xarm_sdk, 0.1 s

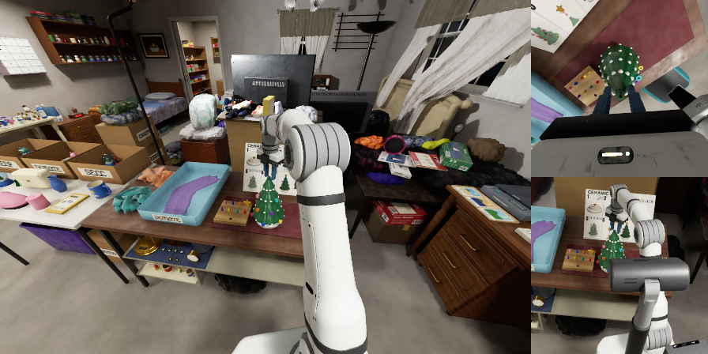R 646 27 278, -1 0 -100, -76 -65 1, 30. Camera 11 138 715, 81 -12 -57, -14 -99 0
arm.set_servo_cartesian([645.6, 26.9, 277.5, 179.6, 0.3, -49.5])
arm.set_gripper_position(229)

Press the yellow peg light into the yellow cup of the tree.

arm.set_servo_cartesian([642.4, 31.4, 282.2, 179.5, 0.3, -49.5])
